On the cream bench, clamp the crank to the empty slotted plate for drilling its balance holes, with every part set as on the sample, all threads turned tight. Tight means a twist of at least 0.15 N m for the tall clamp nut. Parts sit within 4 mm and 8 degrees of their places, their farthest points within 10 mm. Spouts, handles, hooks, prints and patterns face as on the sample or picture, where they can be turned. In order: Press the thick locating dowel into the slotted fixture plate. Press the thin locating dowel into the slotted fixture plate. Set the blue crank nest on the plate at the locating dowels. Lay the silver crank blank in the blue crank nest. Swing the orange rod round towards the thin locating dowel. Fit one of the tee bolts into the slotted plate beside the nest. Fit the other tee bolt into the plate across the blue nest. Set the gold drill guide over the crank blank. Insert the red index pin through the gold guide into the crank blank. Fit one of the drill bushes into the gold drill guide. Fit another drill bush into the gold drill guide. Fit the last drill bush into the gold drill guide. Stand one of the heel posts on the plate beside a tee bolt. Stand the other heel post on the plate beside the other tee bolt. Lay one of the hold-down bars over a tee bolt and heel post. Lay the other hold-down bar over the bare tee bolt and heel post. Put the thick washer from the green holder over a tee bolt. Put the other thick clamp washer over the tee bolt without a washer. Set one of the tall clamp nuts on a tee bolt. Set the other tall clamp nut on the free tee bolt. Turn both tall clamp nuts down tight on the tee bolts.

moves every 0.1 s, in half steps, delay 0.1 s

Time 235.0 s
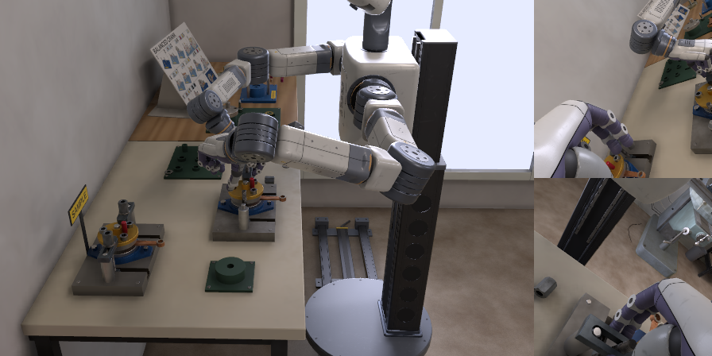C528 R486677600501600501600499494021t516526625i524562626m507562625r489543556l478542551e490625671 L476632509484595527549531419038t515480624i524427625m506427625r490460566l478461559e565624495

Rt500498500i500502500m500502500
Rt500496500i500504500m500504500
R500500500t500491499i500513499m500512499r500499502l500499501
R500496500t500492499r501496504l501498505
R500486500t500498500i500507500m500507500r500499505l500499503e500484498
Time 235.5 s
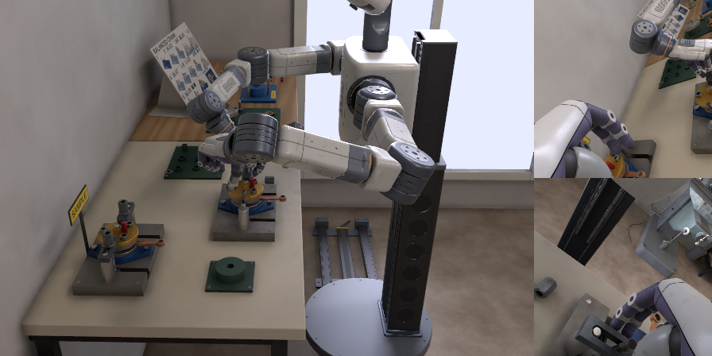C528 R486677600501600501600499494040t515517624i524573625m507573625r490542558l478541553e490625671 L476632509484595527549531419038t515480624i524427625m506427625r490460566l478461559e565624495

R500478500i500501500r500499503l501499505
R500476500r500501504l501499504
R500480500500500498500
R500486500r500501503l501499502
Rr500500502l500500502
